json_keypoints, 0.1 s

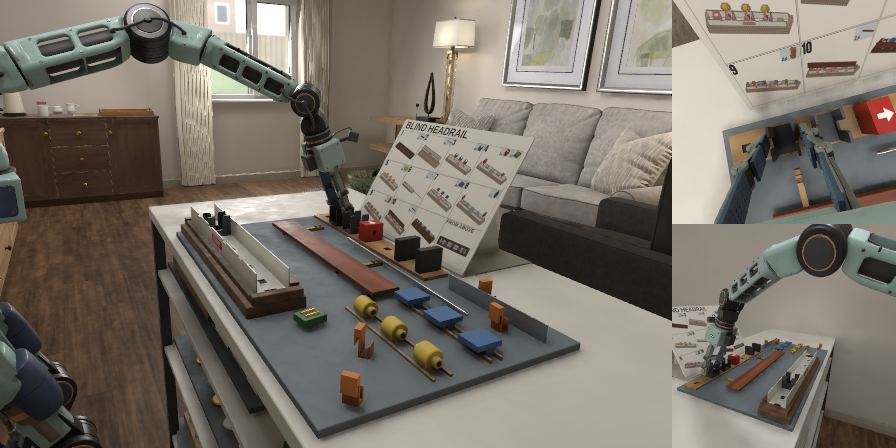R 748 -215 54, 34 -6 -94, -18 -98 0, 50. Base. Camera -3 -1137 371, 60 75 -28, 79 -62 2
{"arm": {"points": [707.5, -207.0, 166.6, 754.4, -180.0, 53.9, 741.8, -249.1, 54.0]}, "base": [0.0, 0.0, 0.000]}

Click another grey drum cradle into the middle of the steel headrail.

{"arm": {"points": [706.3, -206.9, 161.2, 754.0, -180.0, 48.8, 741.3, -249.1, 48.8]}, "base": [-0.1, -0.2, 0.000]}
